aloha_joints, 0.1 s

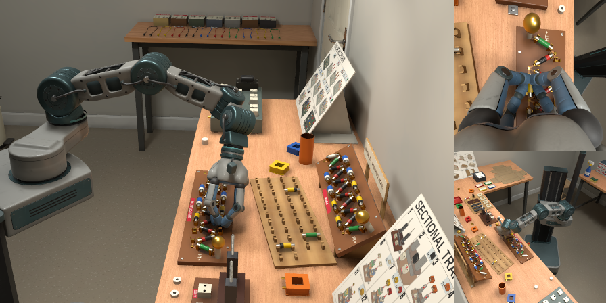R joints -26 85 68 51 55 52 170, 288 -433 45, -47 -19 -86, 4 97 -24, 8, tips 0 -10 152, 8 0 151, 0 17 156, -18 0 156. Torso joints 585. Base. Camera -587 -1161 794, 70 57 -44, 64 -77 1
[-0.459, 1.488, 1.184, 0.898, 0.965, 0.906, 2.959, 0.05, 0.000, -0.010, 0.152, 0.008, 0.000, 0.151, 0.000, 0.017, 0.156, -0.018, 0.000, 0.156, 0.585, 0.000, 0.000, 0.000]

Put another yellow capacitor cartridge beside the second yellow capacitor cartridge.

[-0.467, 1.494, 1.197, 0.870, 0.986, 0.918, 2.936, 0.00, 0.000, 0.003, 0.144, -0.013, 0.000, 0.136, 0.000, -0.014, 0.134, 0.014, 0.000, 0.134, 0.581, 0.000, 0.000, 0.000]
